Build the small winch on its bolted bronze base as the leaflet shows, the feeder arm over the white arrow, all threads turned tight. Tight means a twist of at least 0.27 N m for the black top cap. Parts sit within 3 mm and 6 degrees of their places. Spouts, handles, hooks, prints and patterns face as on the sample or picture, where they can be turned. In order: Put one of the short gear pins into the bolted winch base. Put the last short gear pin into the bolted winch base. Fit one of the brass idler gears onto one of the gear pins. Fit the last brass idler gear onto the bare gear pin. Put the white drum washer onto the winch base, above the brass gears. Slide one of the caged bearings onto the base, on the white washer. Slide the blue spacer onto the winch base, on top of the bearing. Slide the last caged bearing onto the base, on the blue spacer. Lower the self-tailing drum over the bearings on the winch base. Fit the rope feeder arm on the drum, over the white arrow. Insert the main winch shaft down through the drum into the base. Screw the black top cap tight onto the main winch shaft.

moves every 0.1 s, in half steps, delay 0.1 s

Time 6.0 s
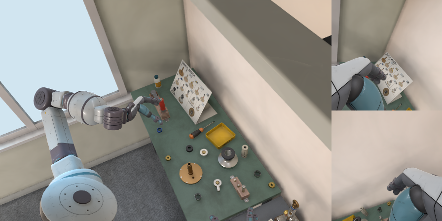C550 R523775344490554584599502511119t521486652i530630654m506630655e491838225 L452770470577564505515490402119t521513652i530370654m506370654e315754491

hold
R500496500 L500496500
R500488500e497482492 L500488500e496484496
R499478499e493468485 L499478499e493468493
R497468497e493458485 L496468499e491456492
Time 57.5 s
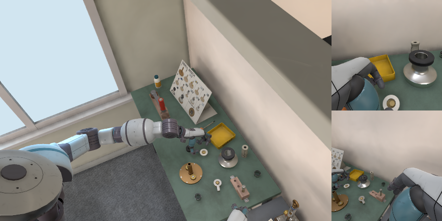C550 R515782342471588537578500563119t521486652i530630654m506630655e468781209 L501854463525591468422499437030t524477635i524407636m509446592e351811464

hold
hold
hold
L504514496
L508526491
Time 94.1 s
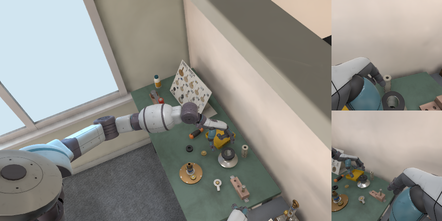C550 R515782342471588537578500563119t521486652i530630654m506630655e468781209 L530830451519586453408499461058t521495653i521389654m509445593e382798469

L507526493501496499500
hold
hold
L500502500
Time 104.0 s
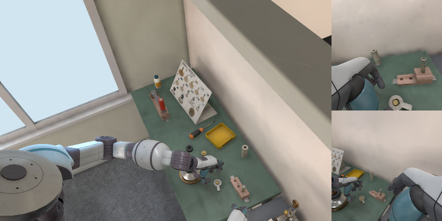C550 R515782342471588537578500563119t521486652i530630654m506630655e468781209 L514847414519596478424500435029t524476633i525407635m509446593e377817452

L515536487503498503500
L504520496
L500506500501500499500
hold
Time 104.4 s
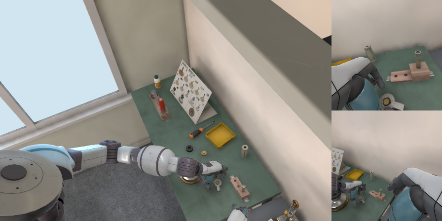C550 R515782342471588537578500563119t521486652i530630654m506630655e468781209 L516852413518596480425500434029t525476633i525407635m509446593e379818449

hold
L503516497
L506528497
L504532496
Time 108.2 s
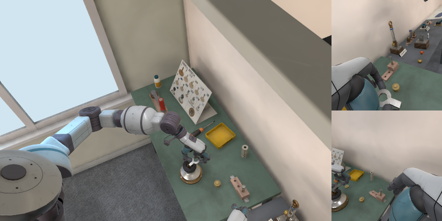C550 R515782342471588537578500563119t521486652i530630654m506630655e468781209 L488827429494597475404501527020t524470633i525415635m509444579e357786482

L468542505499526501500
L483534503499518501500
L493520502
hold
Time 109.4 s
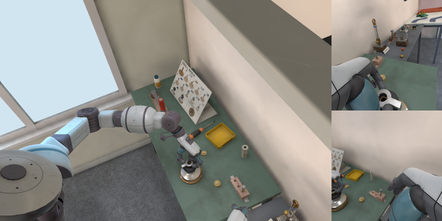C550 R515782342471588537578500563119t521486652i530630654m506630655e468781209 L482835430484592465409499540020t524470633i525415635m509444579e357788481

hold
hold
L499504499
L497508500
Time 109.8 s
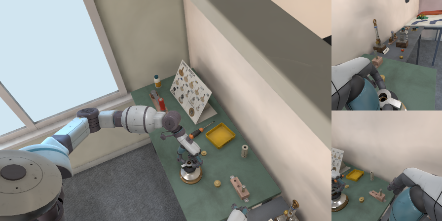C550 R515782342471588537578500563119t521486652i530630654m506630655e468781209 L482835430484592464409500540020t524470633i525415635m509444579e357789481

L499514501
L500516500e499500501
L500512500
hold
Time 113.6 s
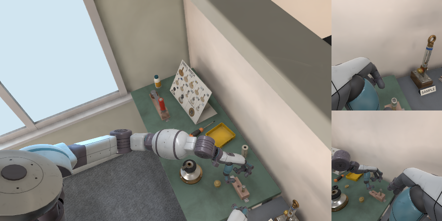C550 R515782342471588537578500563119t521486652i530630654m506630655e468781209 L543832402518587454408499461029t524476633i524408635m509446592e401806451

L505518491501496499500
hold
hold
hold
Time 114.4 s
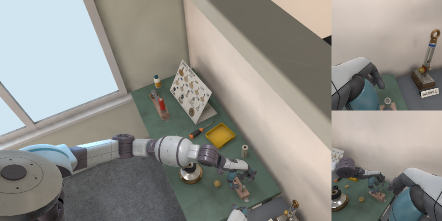C550 R515782342471588537578500563119t521486652i530630654m506630655e468781209 L545838399520587455409500459024t524473633i525411635m509446592e401808448

L504516493t500497500i500505500
L503514497
L501512499t500498500
L500512500t500498500i500501500
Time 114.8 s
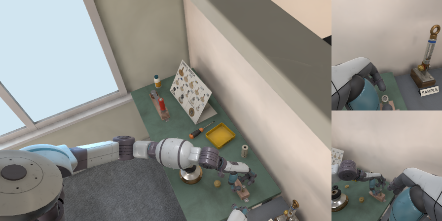C550 R515782342471588537578500563119t521486652i530630654m506630655e468781209 L546841398520587455409500459018t524469633i526416635m509446592e401809447

hold
Li500503500
Li500500501
Li500501500
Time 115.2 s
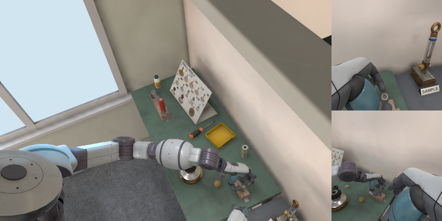C550 R515782342471588537578500563119t521486652i530630654m506630655e468781209 L546842398520587455409500459015t524468633i526418636m509446592e401809447

Lt500499500i500502500
Lt500496501i501505500
Lt500495500i501505500
Li501505500
Lt500497500i501505500
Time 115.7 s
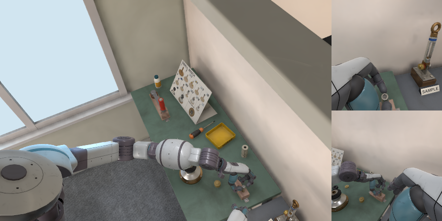C550 R515782342471588537578500563119t521486652i530630654m506630655e468781209 L546842398520587455409500459008t524463633i527423635m509446592e401809447

Lt500498500i500505500
Lt500498500i500505500
Lt499497500i500505500
Lt500499499i500501499
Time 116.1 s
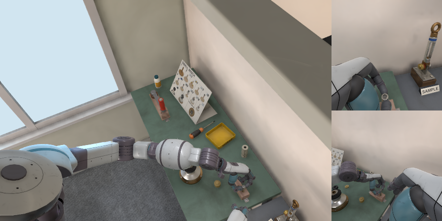C550 R515782342471588537578500563119t521486652i530630654m506630655e468781209 L546842398520587455409500459004t524462634i527428636m509446592e401809447

Lt501496498i501503497m500500498
Lt501494497i501506496m500501496
hold
L500496500t500493498i501508497m500500496
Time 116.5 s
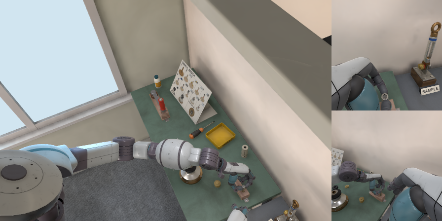C550 R515782342471588537578500563119t521486652i530630654m506630655e468781209 L546842398520587455409500459003t525461633i527428635m509447589e401809447

L500480500t500493497m500500496
L500462500m500500496
L500450500501502499500m500500496
L497446500500500500500
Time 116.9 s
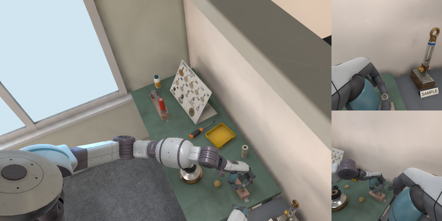C550 R515782342471588537578500563119t521486652i530630654m506630655e468781209 L546836398520587456409501459003t524461633i527428636m509447584e402808448

L489438506500492500500m500500496e500486514
L473430510500482500500e489490517
L447430524500474500500e469498523
L424438536499470501500m500498498
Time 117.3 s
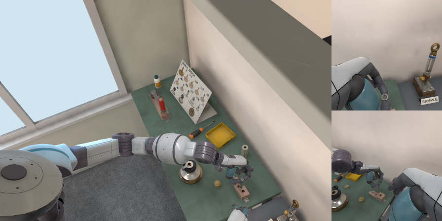C550 R515782342471588537578500563119t521486652i530630654m506630655e468781208 L540822401526587458414501449003t524461633i527428636m509447580e399806452

L412448543499470501500
L409456546501470501500
L405464547501470501500
L403468546500470503500e433502530
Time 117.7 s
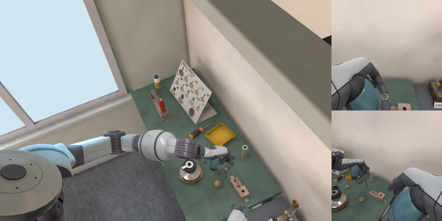C550 R515782342471588537578500563119t521486652i530630654m506630655e468781208 L521812411535587465428501431004t524461633i527428636m509445579e385808458

L402474547500470503500e433500530
L402476550500468503500e433500527
L401484549500468503500e431500523
L402488547501470501500e430498521
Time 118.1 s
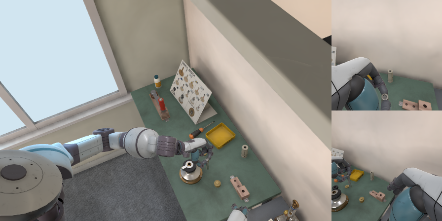C550 R515782342471588537578499563119t521486652i530630654m506630655e468781208 L501806422542587473446500416004t524461633i527428636m509445579e370808463

L406506546501470501500e427500516
L417524540500472503500
L445534528500482503500
L472540515500492503500
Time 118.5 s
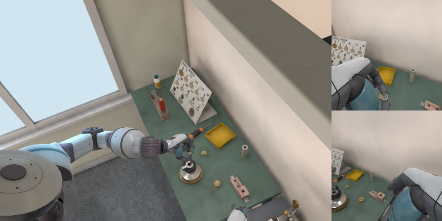C550 R515782342471588537578499563119t521486652i530630654m506630655e468781209 L484810430546587481462500407004t524461633i527428636m509445579e355809465

L490528504500496503500
hold
hold
L500500500
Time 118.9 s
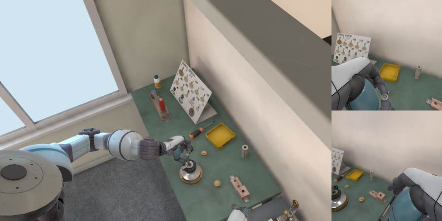C550 R515782342471588537578500563119t521486652i530630654m506630655e468781209 L483813431545587482464499407004t524461633i527428636m509445579e353810465

hold
L499502501501500499500
L500504503
L500506503503500497500
L501506501
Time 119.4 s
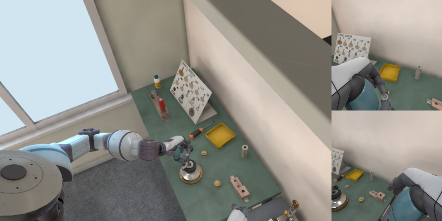C550 R515782342471588537578500563119t521486652i530630654m506630655e468781209 L483814431546587483464500407004t524461633i527428636m509445579e352810465

L500512500
L500520500
L499530501e487502499
L500538500e484502499
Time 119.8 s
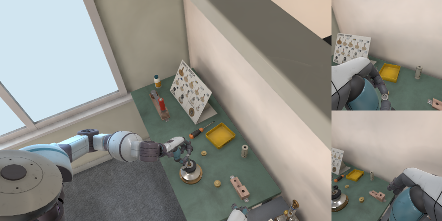C550 R515782342471588537578500563119t521486652i530630654m506630655e468781209 L483818431547587483464501407004t524461633i527428636m509445579e350811464

L500544500
L500546500
L497548500
L499544501t502493497i502508495
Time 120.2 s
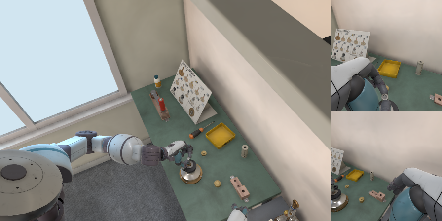C550 R515782342471588537578500563119t521486652i530630654m506630655e468781209 L483827432547587483464501407004t524461633i527428636m509445579e346813462

L500536500
L500526500e493502499
L500512500
hold
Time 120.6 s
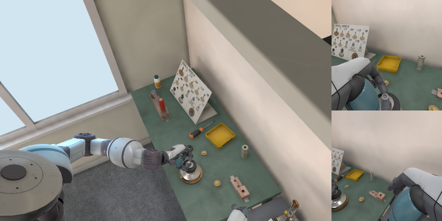C550 R515782342471588537578500563119t521486652i530630654m506630655e468781209 L483834432547587483464501407004t525461633i527428636m509445579e344814461

hold
hold
L500500500t501495498i501506497
Lt500498499i500502499
Lt500501500i500499500
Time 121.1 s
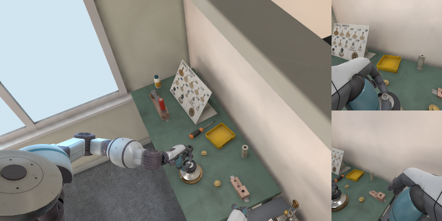C550 R515782342471588537578500563119t521486652i530630654m506630655e468781209 L483834432547587483464501407004t525461633i527428636m509445579e344814461

hold
Lt500501500i500499500
Lt500501500i500498500
Lt500504500i500497500
Lt500506500i499492499m500501504
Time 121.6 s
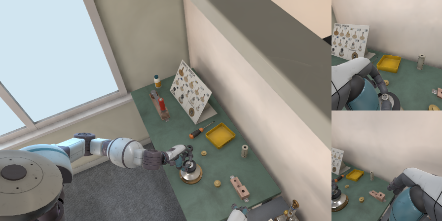C550 R515782342471588537578500563119t521486652i530630654m506630655e468781209 L483834432547587483464501407008t525464633i527426636m509445579e344814461

Li499491499m500501508
Lt500502500i499493500m500502509
Lt499499500i499497500m500500508
Lm499500506
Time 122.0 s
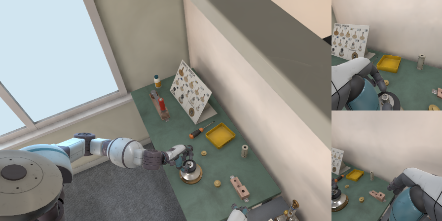C550 R515782342471588537578500563119t521486652i530630654m506630655e468781209 L483834432547587483464501407015t525468633i526417635m509447588e344814461

hold
hold
L500480500501500501500t500503500i499496500m500499501
L497462503503502503500t500507500i499493500
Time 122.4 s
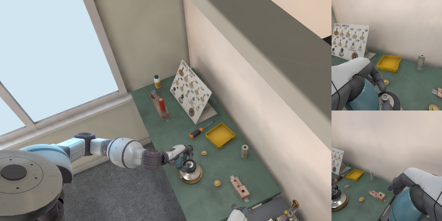C550 R515782342471588537578500563119t521486652i530630654m506630655e468781209 L483833432547587484464502407016t524467633i526416635m508446592e345814461

L496458516504504507500t500509500i499492500
L494470533505506513500
L496492557506510520500t500503500e504456542
L499518576508512524500i500499500e498450545
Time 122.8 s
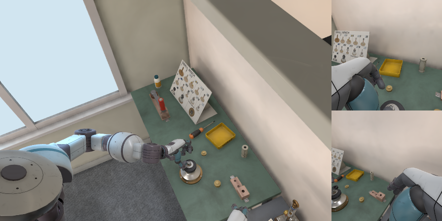C550 R515782342471588537578500563119t521486652i530630654m506630655e468781209 L481827438538591485459502409028t524476633i525408635m508445593e347807467

L502538588509514525500e497454538
L500550586510514527500e501464531
L503556583513514527500e508472524
L504562576515514525500e512478517
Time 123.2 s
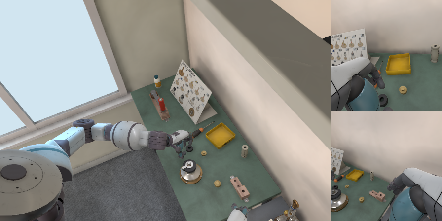C550 R515782342471588537578500563119t521486652i530630654m506630655e468781209 L481838457518598490450500414029t524476633i525408635m508445593e348799474

L507564568515514522500
L506570558513514521500
L504564537510510515500
L500546517506504508500
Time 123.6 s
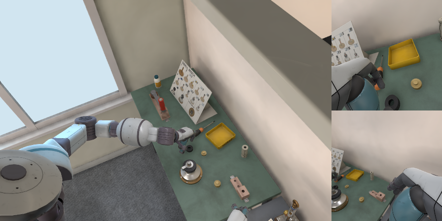C550 R515782342471588537578500563119t521486652i530630654m506630655e468781209 L481852470502600498442500419029t524476633i525408635m508445593e351798475

L500524503503502503500
hold
hold
L500500500
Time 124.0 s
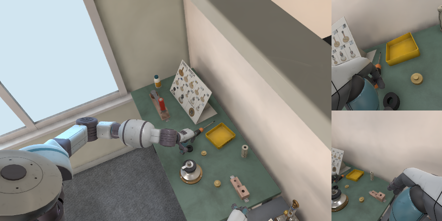C550 R515782342471588537578500563119t521486652i530630654m506630655e468781209 L481855470501600499441500419029t524476633i525408635m508445593e352799474

L500504500
L501518501
L501530501
L500532500501498501500
